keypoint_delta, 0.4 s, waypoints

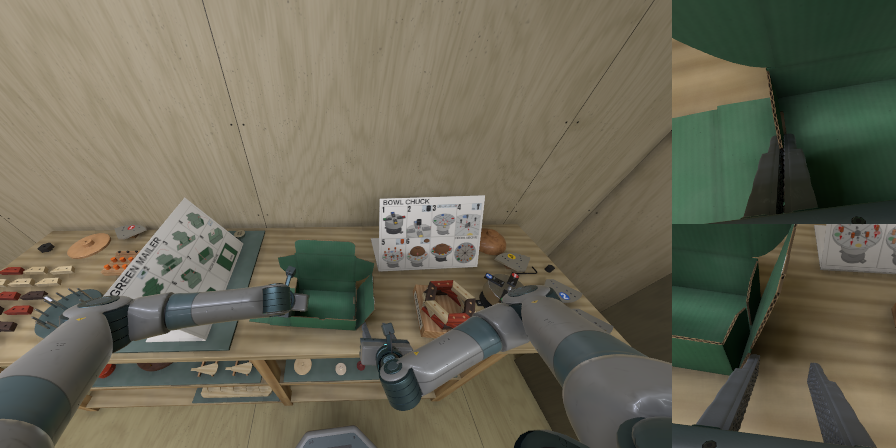R 124 733 313, -3 68 73, 100 6 -1, 55. L -145 754 413, 3 89 46, 100 1 -8, 3. Base. Camera 773, 0 67 74, 100 0 0

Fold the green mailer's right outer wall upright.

R511469526446498468450526488 L499507501498502498506502498 B500499500
